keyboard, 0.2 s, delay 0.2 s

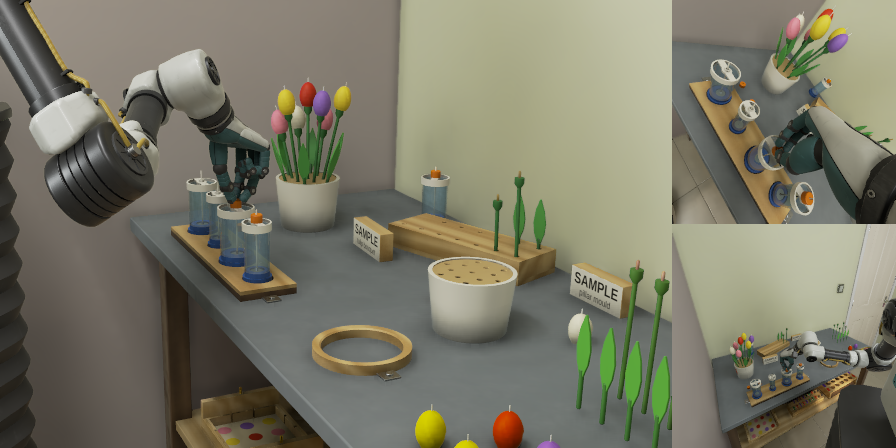R -155 395 1487, 1 100 1, 58 -1 81, 2, tips 14 38 124, 21 55 125, 3 55 125, -9 40 66, -21 39 60. Base. Camera 523, 0 29 96, 100 -1 0

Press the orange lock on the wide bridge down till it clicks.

> r4 thumb -2 0 0 index 0 -2 0 middle -1 3 2
